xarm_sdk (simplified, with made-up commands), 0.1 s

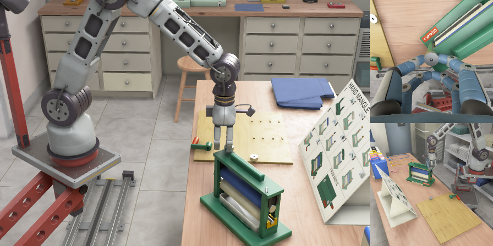R 486 -473 195, 0 0 -100, -83 -56 0, 22, tips 18 -18 145, 18 20 145, -18 5 140, -18 -4 139. Base. Camera -551 -1165 947, 68 55 -47, 63 -78 -1
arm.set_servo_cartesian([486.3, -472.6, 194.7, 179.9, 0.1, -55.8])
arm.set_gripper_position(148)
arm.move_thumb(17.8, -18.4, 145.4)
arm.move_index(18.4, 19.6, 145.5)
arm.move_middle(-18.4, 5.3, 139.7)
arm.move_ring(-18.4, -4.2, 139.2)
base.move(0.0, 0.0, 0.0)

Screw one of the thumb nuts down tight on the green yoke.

arm.set_servo_cartesian([485.9, -472.7, 195.5, 179.9, 0.0, -56.0])
arm.set_gripper_position(50)
arm.move_thumb(18.9, 15.6, 126.2)
arm.move_index(18.4, -26.4, 115.6)
arm.move_middle(-18.4, -23.6, 121.0)
arm.move_ring(-18.4, 23.5, 120.7)
base.move(0.0, 0.1, 0.0)
